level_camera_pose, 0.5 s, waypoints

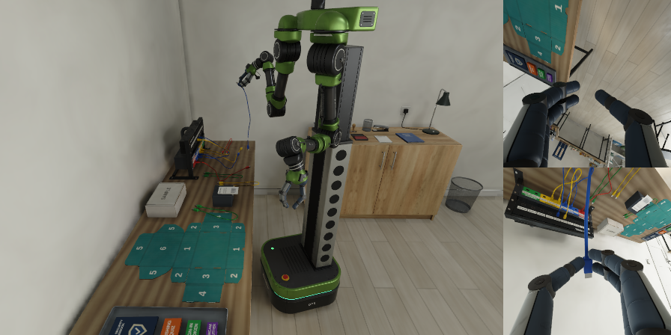R -73 359 1884, -59 71 -39, 55 -1 -83, 6, tips 0 -12 145, 12 10 146, -12 13 147. L 153 655 924, -24 88 -42, 93 33 17, 22, tips 0 20 146, 12 -19 147, -12 -19 147. Base. Camera 1706, 0 46 89, 100 1 0
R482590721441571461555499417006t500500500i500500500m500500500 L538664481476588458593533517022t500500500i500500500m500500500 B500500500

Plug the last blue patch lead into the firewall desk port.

R482590721441571461555499416000t500514494i500490496m500488495 L538664481476588459593533517022 B494479500
